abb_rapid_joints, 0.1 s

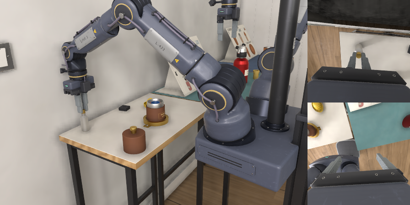R joints -1 -12 11 106 -17 90 13, 298 -249 1135, 0 0 -100, 0 -100 0, 110. L joints 8 43 -7 68 -16 65 1, 569 352 911, -1 0 -100, 14 -99 0, 15. Torso joints 497. Base. Camera -310 866 1277, 65 -68 -34, -73 -68 -4
T_ROB_R: MoveAbsJ [-1.3,-11.6,10.9,105.7,-17.4,90.0,12.6], vmax, fine, tool0;
T_ROB_R: g_MoveTo 110.0;
T_ROB_L: MoveAbsJ [8.4,43.1,-7.3,68.3,-15.9,65.2,0.9], vmax, fine, tool0;
T_ROB_L: g_MoveTo 15.3;
Set_torso [496.8];
Set_base [0.0,0.0,0.0];

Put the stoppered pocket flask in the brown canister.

T_ROB_R: MoveAbsJ [-1.3,-11.6,10.8,105.7,-17.4,90.0,12.5], vmax, fine, tool0;
T_ROB_L: MoveAbsJ [6.9,41.0,-7.4,70.2,-16.1,65.9,2.0], vmax, fine, tool0;
T_ROB_L: g_MoveTo 0.0;
